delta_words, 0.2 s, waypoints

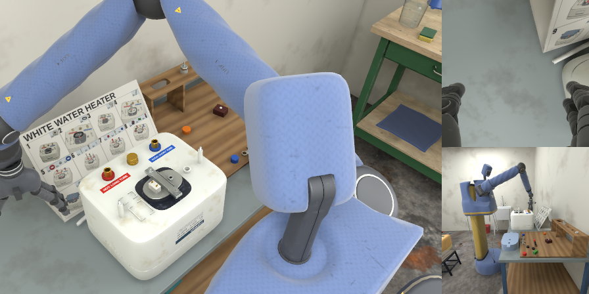R -454 954 679, -1 100 -1, 91 1 42, 152, tips 0 -92 177, 15 91 178, -15 90 178. Base. Camera 1113, 5 70 71, 100 -7 0

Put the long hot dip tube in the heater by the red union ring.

R right 13 down 24 away 1 ccw 15 tipleft 1t500500500i500500500m500500500 B500500500
